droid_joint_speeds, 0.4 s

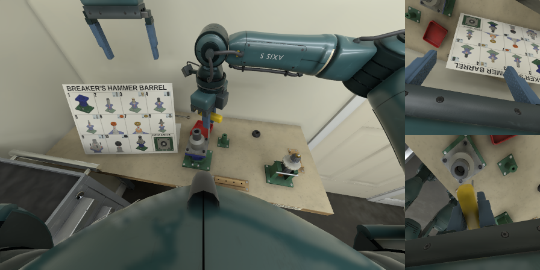R joints 98 19 -89 100 -83 92 23, 416 -18 242, 1 0 -100, 85 -53 1, 17. L joints 130 31 -113 77 -57 97 -138, 499 184 407, 0 0 -100, 0 100 0, 110. Torso joints 402. Base. Head 0 50. Camera 106 0 545, 64 0 -77, 0 -100 0

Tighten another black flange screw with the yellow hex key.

[-0.07, -0.03, 0.10, 0.12, -0.04, 0.06, -1.86, 1.00, 0.00, 0.00, 0.00, 0.00, 0.00, 0.00, 0.00, 0.00, 0.000, 0.000, 0.000, 0.000, 0.00, 0.00]
